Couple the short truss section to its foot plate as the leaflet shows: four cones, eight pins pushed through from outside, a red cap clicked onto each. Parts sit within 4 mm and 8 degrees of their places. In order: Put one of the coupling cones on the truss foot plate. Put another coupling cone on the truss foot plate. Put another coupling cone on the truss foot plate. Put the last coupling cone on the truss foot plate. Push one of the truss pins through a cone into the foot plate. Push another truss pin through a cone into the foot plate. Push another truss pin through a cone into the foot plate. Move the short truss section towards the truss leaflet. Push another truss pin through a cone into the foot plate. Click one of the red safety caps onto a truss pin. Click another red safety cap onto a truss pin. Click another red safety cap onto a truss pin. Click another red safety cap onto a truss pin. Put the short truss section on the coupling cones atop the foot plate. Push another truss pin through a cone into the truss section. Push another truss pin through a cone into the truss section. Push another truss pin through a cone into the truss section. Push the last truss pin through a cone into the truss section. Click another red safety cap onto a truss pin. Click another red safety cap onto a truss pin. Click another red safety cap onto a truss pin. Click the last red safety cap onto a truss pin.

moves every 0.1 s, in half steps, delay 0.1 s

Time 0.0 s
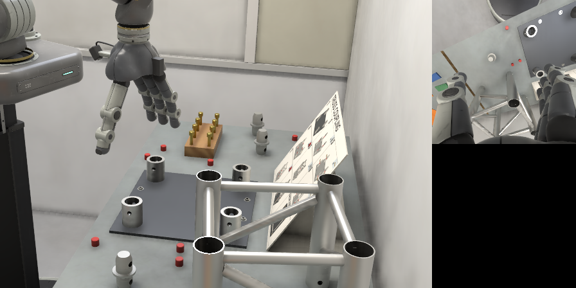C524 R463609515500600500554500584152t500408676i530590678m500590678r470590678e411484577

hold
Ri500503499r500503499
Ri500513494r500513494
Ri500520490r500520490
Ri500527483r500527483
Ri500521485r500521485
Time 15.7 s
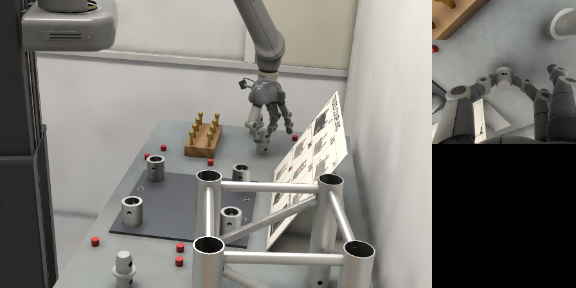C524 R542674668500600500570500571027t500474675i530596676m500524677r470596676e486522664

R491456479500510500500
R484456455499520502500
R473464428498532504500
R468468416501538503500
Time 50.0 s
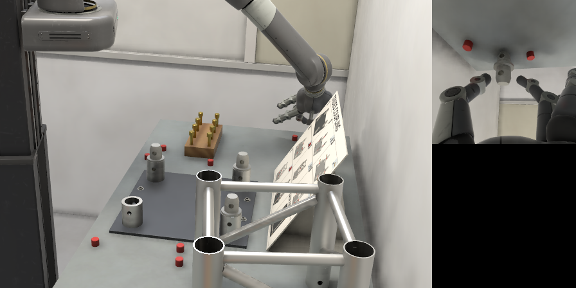C524 R587673692520579558406500533053t500461676i530625657m500537678r470625657e497554651

Rt500512500m500489500
R500500500t500507498i500498502m500489497r500498502
Rt500516494i500493506m500476490r500493506
Rt500523490i500493506m500464482r500493506
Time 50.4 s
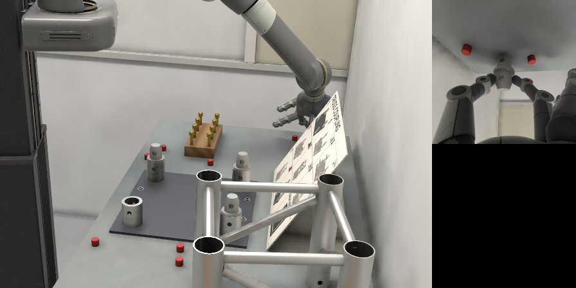C524 R587675692520579558406500533030t500472676i530625657m500525679r470625657e497556651

Rt500522492i500492506m500467485r500492506
Rt500522491i500492506m500466484r500492506
Rt500523491i500492506m500465484r500492506
Ri500492505r500492505
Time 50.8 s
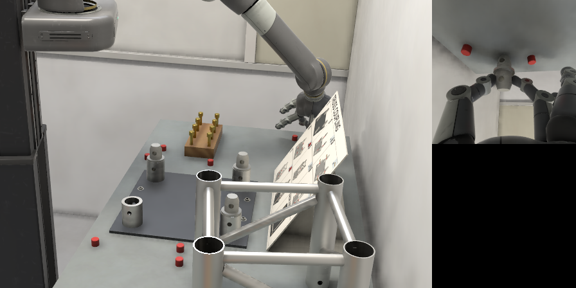C524 R587675692520579558406500533027t500473675i530615665m500524677r470615665e497556651

Ri500492505r500492505
Ri500492505r500492505
Ri500492505r500492505
hold
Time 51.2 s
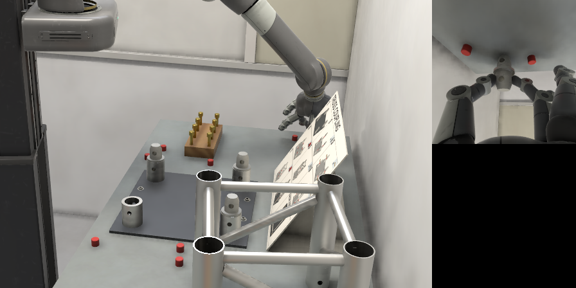C524 R587675692520579558406500533027t500473675i530605671m500524677r470605671e497556651

R498494499
R498482499
R496470495
R490460490501500503500
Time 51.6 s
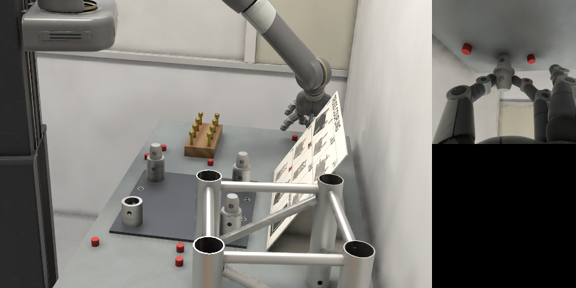C524 R586674692520579558406500533027t500474675i530600675m500524677r470600675e497554651

R472462471500500504500
R451470448500500509500
R433478431498498512500e498444504
R428480424499498513500e498450499
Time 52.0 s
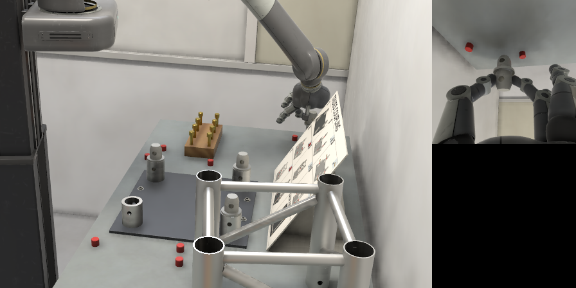C524 R580666686518580558406497534027t500474675i530600675m500524677r470600675e497542653

R428482424500498512500e501450489
R431484423501498510500
R431482423501498510500
R429482422500498509500
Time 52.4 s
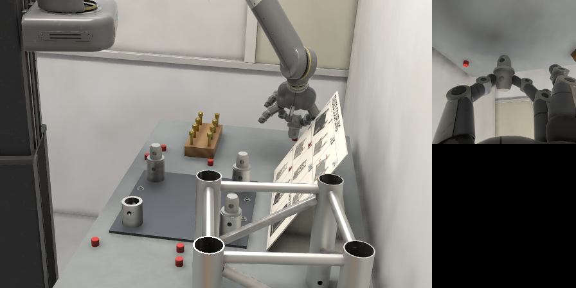C524 R565662669512581558406490533027t500474675i530600675m500524677r470600675e497530651

R429482422501498507500
R429484422502498508500
R427484421
R427484421502500505500e508472465
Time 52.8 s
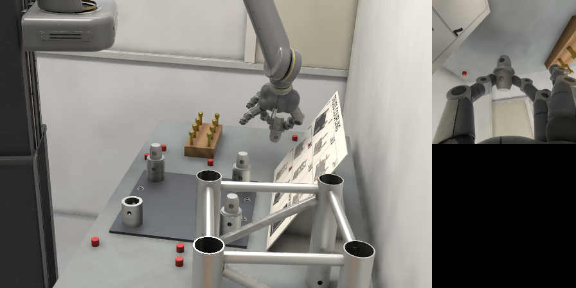C524 R551659654508581558406486533027t500474675i530600675m500524677r470600675e498521645

R425482425e508478465
R425484425503500504500
R427484426503500504500
R424484426503500504500
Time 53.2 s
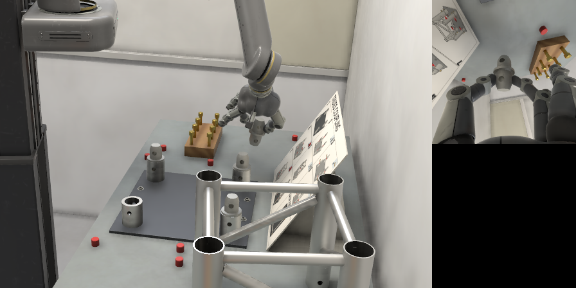C524 R533654636507580559407483533027t500474675i530600675m500524677r470600675e500514637

R424484426504502502500
R424486426
R425488425503502499500
R428490424501502498500
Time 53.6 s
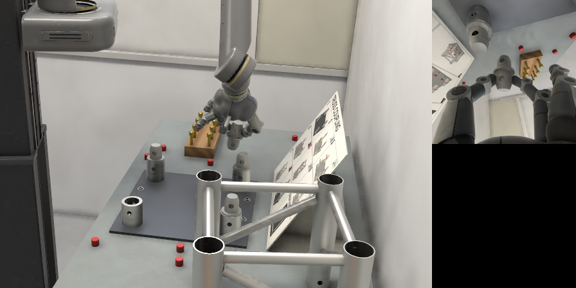C524 R516651619507579561408482534027t500474675i530600675m500524677r470600675e502510624

R429494422501502498500
R430494420501502498500
R428496419499504497500
R427496421499504497500
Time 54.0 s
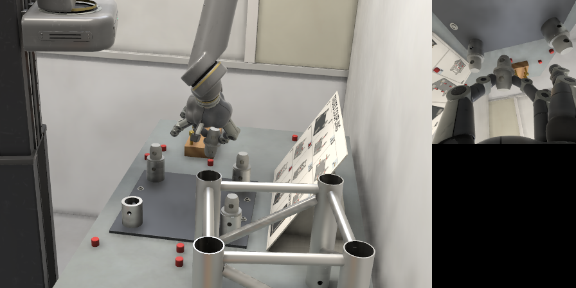C524 R500649602510579561408484536027t500474675i530600675m500524677r470600675e504509608

R425496425500504496500e501514416
R427496426498506495500e495516413
R427498426498506495500
R424498426497504494500
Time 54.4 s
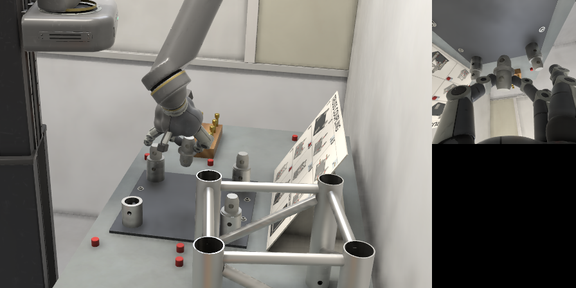C524 R484648585516578560409488540027t500474675i530600675m500524677r470600675e504512588

R424498426497506494500
R424498426497506494500
R423498428497506494500
R422500430495506493500
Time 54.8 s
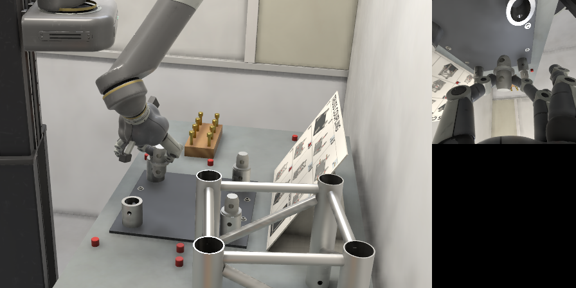C524 R468648568523579557410494544027t500474675i530600675m500524677r470600675e499515565

R435508444497504494500
R459524466497502496500
R482532483498502499500
R494530494
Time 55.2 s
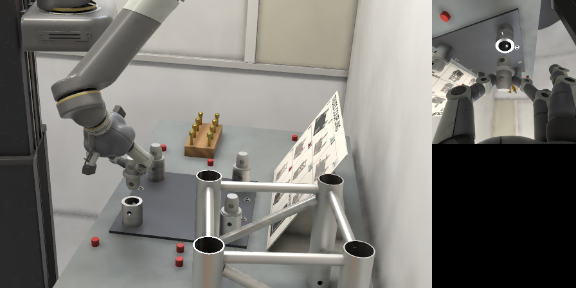C524 R454651556529579555412500547027t500474675i530600675m500524677r470600675e490520547

R498520499
R500510500
hold
hold
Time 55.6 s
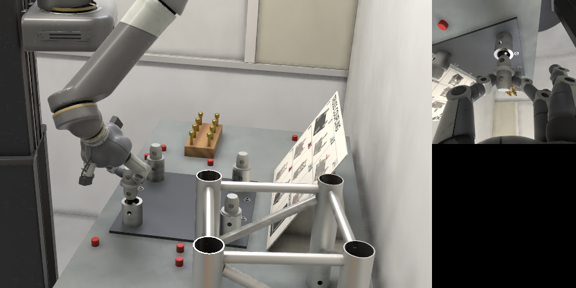C524 R453656555529579554412500548027t500474675i530600675m500524677r470600675e489525545

hold
hold
R502504501
R504512502499498502500
R504518502
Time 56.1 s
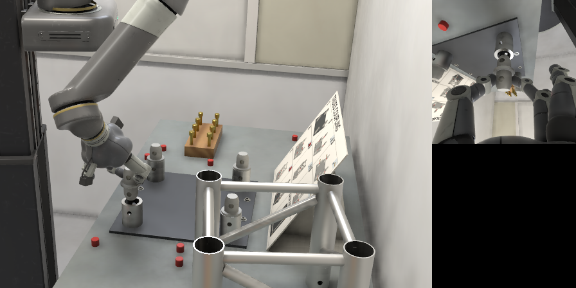C524 R453656555529579554412500548027t500474675i530600675m500524677r470600675e489525545

R502524501499500502500
R500526500
R500524500
R500524500
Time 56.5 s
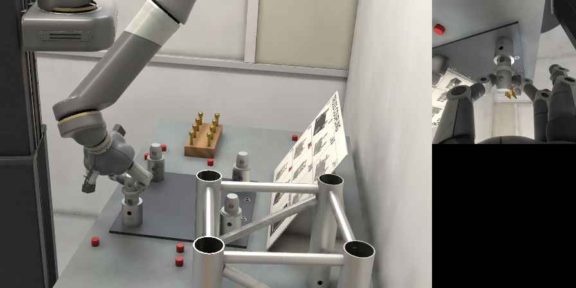C524 R454661555528579554412499547027t500474675i530600675m500524677r470600675e491529545

R500524500
R500520500
R500514500
R500508500
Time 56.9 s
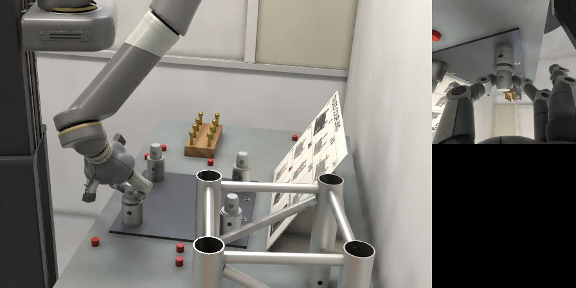C524 R454667555528579554412499547027t500474675i530600675m500524677r470600675e491534544

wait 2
Rt500512497m500482494
Rt500501500m500499500
Rt500499500m500501500
Rt500497500m500502500
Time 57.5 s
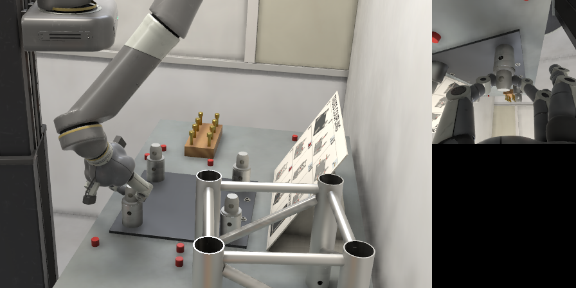C524 R454667555528580554412499547029t500473676i530600675m500525678r470600675e491535544

Rt500496500m500503500
Rt500493500i500507496m500507500r500507496
Ri500514491m500507500r500514491
Ri500515490r500515490
Ri500514490m500502500r500514490
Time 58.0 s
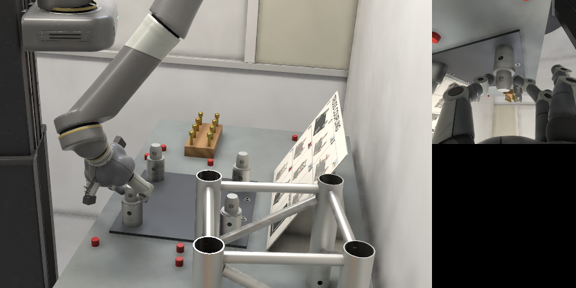C524 R454668555528580554412499547042t500466676i530606671m500532678r470606671e491535544

Ri500512490r500512490
Ri500509493r500509493
R500498500i500506495r500506495
hold
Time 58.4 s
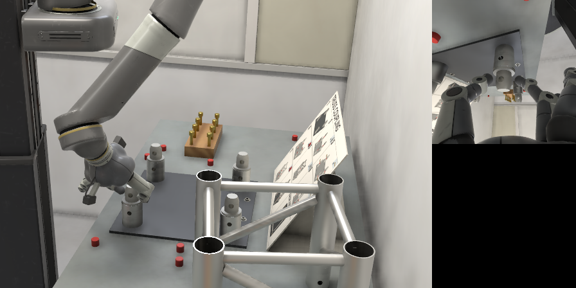C524 R454668555528580554412499547046t500464676i530622659m500533678r470622659e491535544

hold
Ri500503498r500503497
hold
Ri500502498r500504496
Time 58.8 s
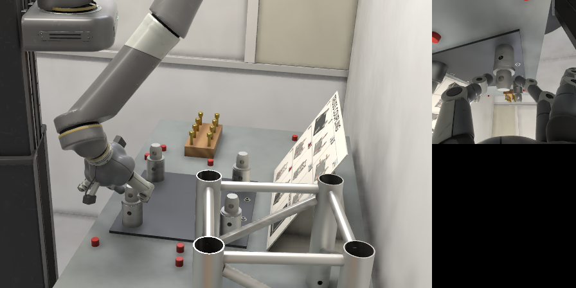C524 R454667555528580554412499547046t500464676i530623659m500533678r470622660e491535544

R500490500
R500476500
R501456503t500505500m500495500r500503497
R503440504500498500500r500503497
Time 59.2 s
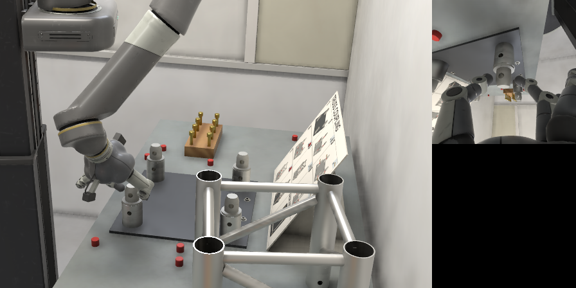C524 R454665555528580554412499547046t500464676i530625657m500533678r470622660e491533544

R514446524504490500500m500495500
R535472560512480502500t500505500m500495500
R550490587516472504500t500503500i500499501m500495499r500503497
R554496596515468506500t500510497i500494505m500484495r500500499
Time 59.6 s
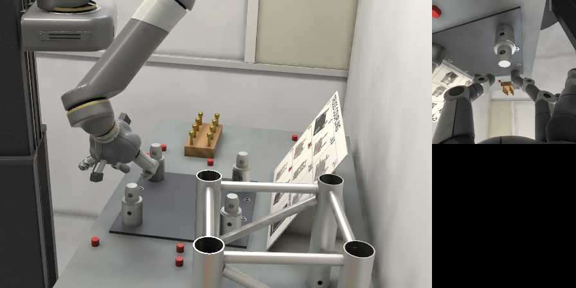C524 R457655562523578559408497540035t500469676i530625657m500528678r470621660e494523552

R553496595516468504500t500502499i500499500m500496499r500504497
R551496594516470504500t500507498i500496503m500490497r500502498
R549496593516470504500t500497502i500504497m500508503r500505496
R550496596514470503500r500505496e525500591
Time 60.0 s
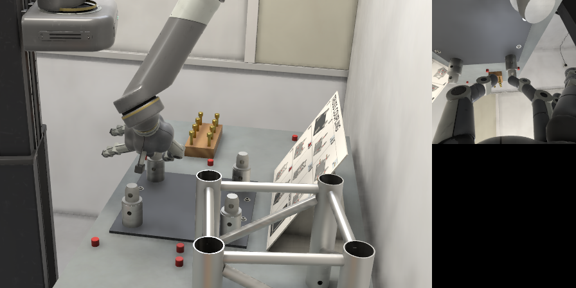C524 R469654583504571570402490517020t500475674i530621659m500518676r470620662e503521572

R549496598514470503500
R547496597514470503500
R547494597512470502500t500499500r500502498
R547494597513472501500r500501499
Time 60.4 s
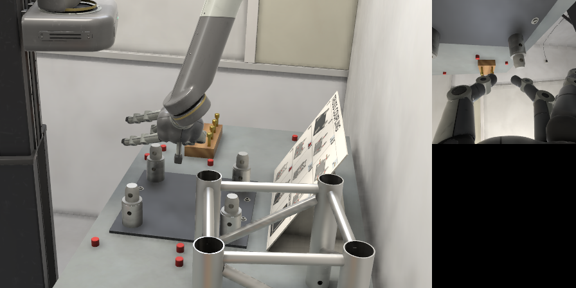C524 R479653605485563576401486492029t500473676i530625657m500525678r470624658e507520592

R546494598513472501500
R544496599512472500500
R541502600510472499500
R541508600511472497500
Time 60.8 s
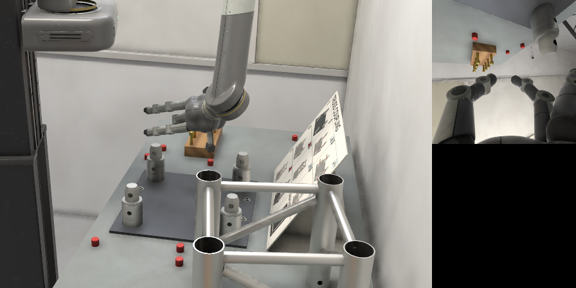C524 R489651627467556576406487469030t500472676i530625657m500525678r470625657e508520608

R539518599513472498500
R539530595513474498500
R535538581511478497500
R526546560509484496500
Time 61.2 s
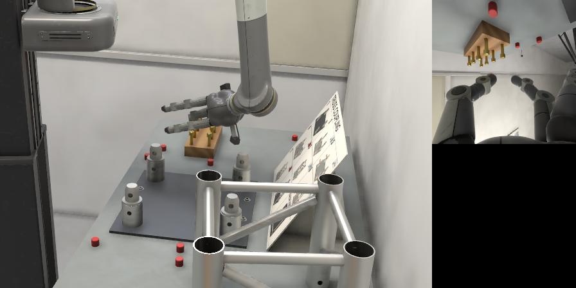C524 R497655649451550571415491448030t500472676i530625657m500525678r470625657e508527621

R516544534506492497500
R507534513504498497500
R503520499
hold
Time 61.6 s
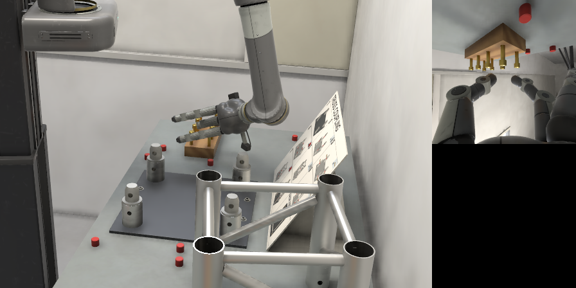C524 R501664658445547569420495440030t500472676i530625657m500525678r470625657e508539624

hold
R498500499
hold
R500500500
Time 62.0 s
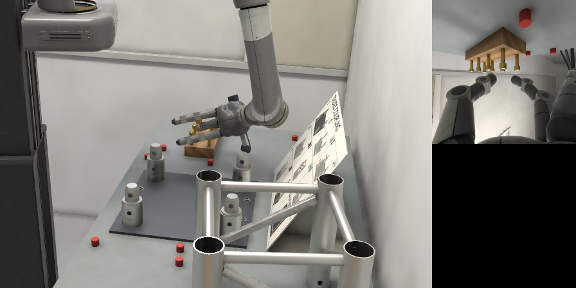C524 R501665658446547570420496440030t500472676i530625657m500525678r470625657e508539624

hold
hold
R501512498
R504522497
R504526497
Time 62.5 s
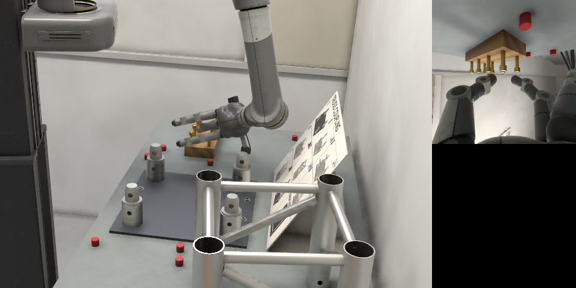C524 R501667657446547570420496440030t500472676i530625657m500525678r470625657e509540624

R503524499t500504500m500496500
R498520499t500512500m500488500
R500514500t500507498i500499501m500490497r500498502
R500508500t500502500i500499500m500498500r500500499
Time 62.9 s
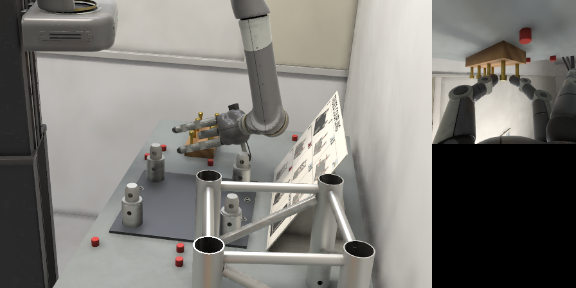C524 R501672657446547570420496440017t500478676i530625657m500519678r470625657e509546623

Rt500502500m500500501
Rt500510497i500499501m500485495r500499501
Rt500521491i500498501m500468484r500498502
Rt500527486i500495504m500460476r500495504
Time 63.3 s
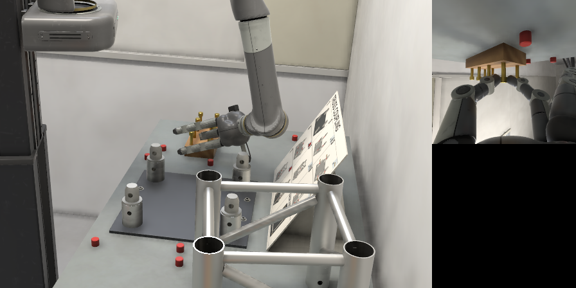C524 R501672657446547570420496440012t500481675i530620661m500516678r470621661e509547623

Rt500525488i500492506m500464480r500491507
Ri500492506m500465481r500491507
Rt500524489i500492506r500492506
R500498500t500523489i500492505m500466481
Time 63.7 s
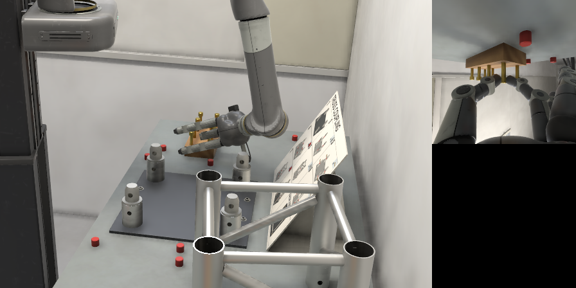C524 R501672657446547570420496440008t500482675i530612667m500514677r470612667e509547623

R500488500i500493504
R500476500i500496502m500466482
R498462499i500495503
R500450500i500494503
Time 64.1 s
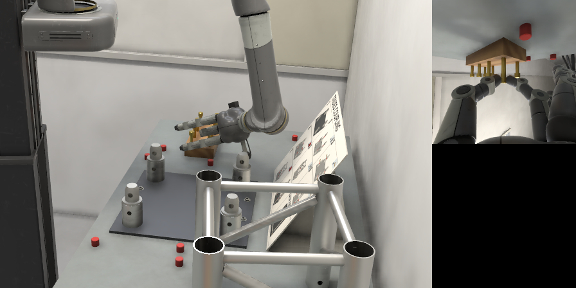C524 R501669657446547570420496441008t500482675i530604672m500514677r470608670e509544623

R501448498499500502500
R504456497495500502500
R509474496483500502500t500522490i500497501m500467482
R517490494472502501500
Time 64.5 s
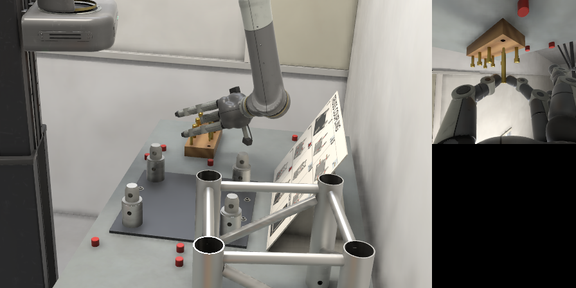C524 R502659657446550568419493441009t500482675i530598675m500514677r470608670e508533625

R522500494467504502500i500497501
R523506492465506501500
R523508492463504500500
R521508491462504499500
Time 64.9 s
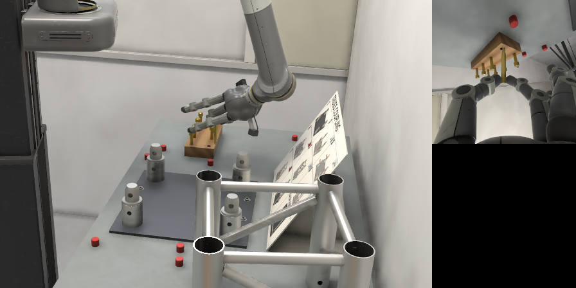C524 R507659655448565555418478448009t500482675i530595676m500514677r470608670e503527636

R522508494462504499500
R522508494462504499500e465502568
R523508492462504499500e462510568
R523508492462504499500
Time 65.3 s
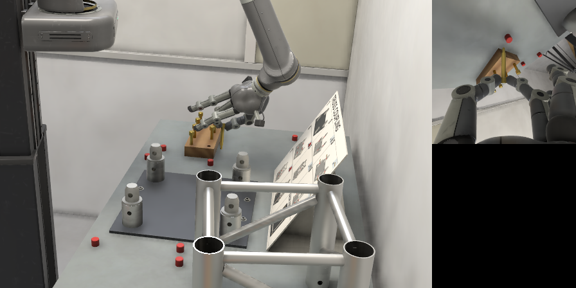C524 R512661652449578536416464459009t500482675i530595676m500514677r470608670e497526650

R521510491463504500500
R521510491463504500500
R523510492461504501500
R522510494461504501500
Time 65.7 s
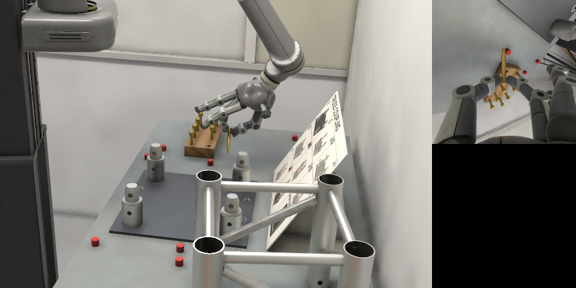C524 R517664650450585514415454474009t500482675i530595676m500514677r470608670e490531662

R520510493462504499500
R521510491463504500500
R523510492463504500500
R523512492462504499500
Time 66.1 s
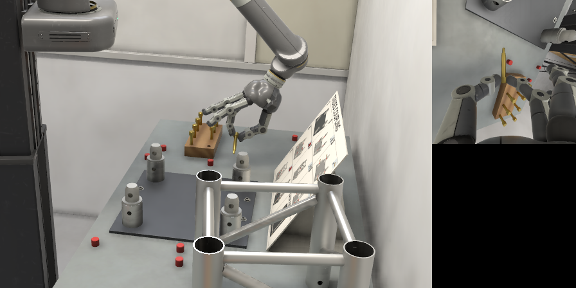C524 R522666648449585491415448492009t500482675i530595676m500514677r470608670e484541669

R522512494462504499500
R521512491463504500500
R518516487468504501500
R515522481473504499500
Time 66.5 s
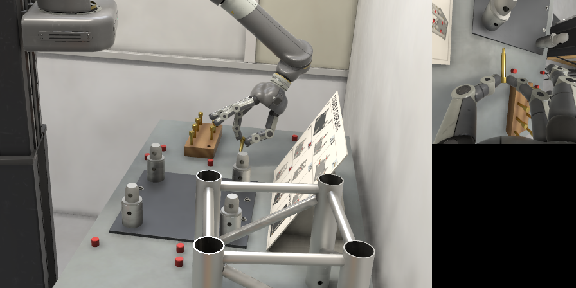C524 R526668646448580471415448508009t500482675i530595676m500514677r470608670e482554671

R506530472482502499500
R500534463491500500500
R496530461
R494524465
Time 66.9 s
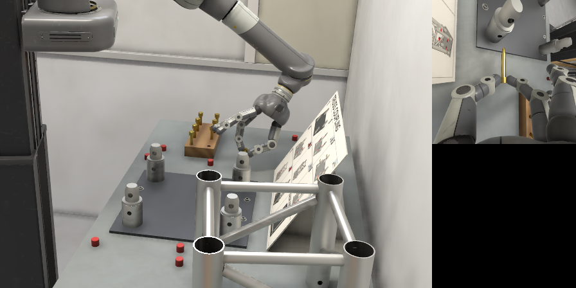C524 R528675639448575460415450517009t500482675i530595676m500514677r470608670e483565667

R497512473
R499502481
R499498490
R499500497
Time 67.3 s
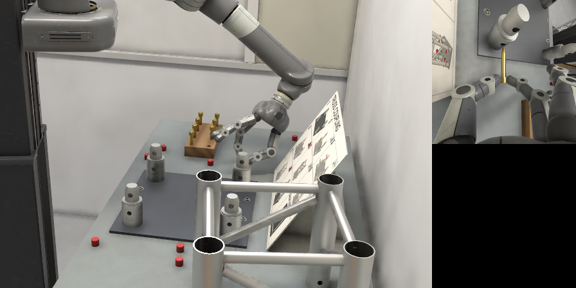C524 R527677633448575460415450517009t500482675i530595676m500514677r470608670e484566666

hold
hold
hold
R501498498
R503498495497498501500
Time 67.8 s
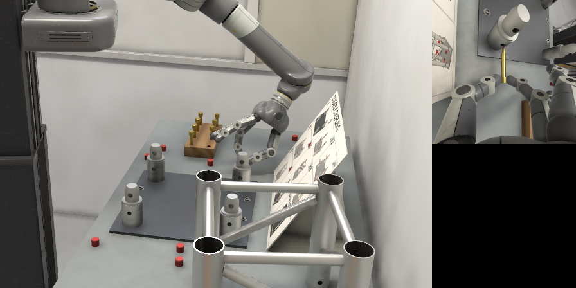C524 R527677633448576460415450516009t500482675i530595676m500514677r470608670e484566666

R503498490
R501498489497500501500
R500498488
R497500489
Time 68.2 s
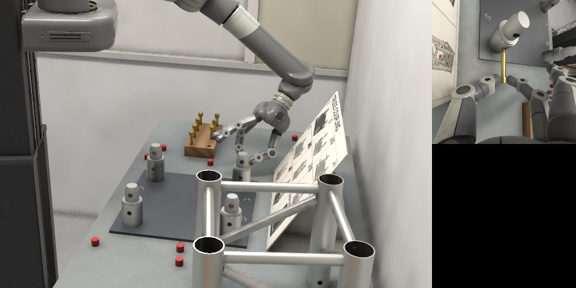C524 R528677631448575458415450517009t500482675i530595676m500514677r470608670e484566666

R497500489
R499500490
R500500488
R498500487
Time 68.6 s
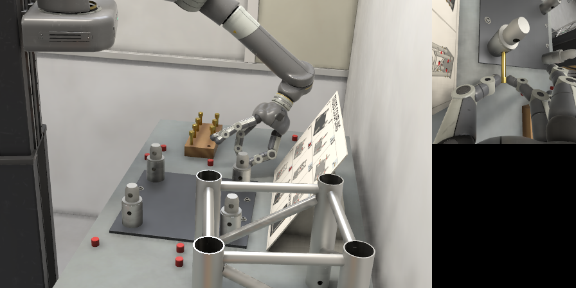C524 R527677629448575458415450517009t500482675i530595676m500514677r470608670e484566666

R497500489
R499498490
R499498493
R500500496
